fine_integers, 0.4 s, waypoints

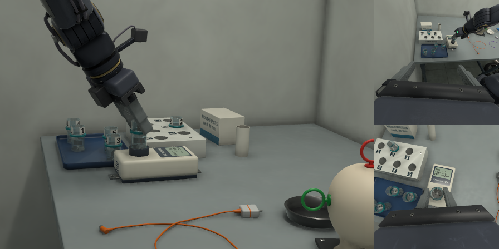R 456 -355 103, 46 -30 -84, -55 -84 0, 35. L 399 59 283, 39 -73 -57, -87 -48 3, 110. Camera -445 -788 343, 91 34 -23, 36 -93 3
45575,-35516,10267,27443,-8228,8184,3455,39865,5943,28254,20887,-12109,10770,11000

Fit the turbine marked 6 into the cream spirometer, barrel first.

45584,-35497,9301,27459,-8219,8191,2456,39878,5955,28252,20885,-12109,10778,11000
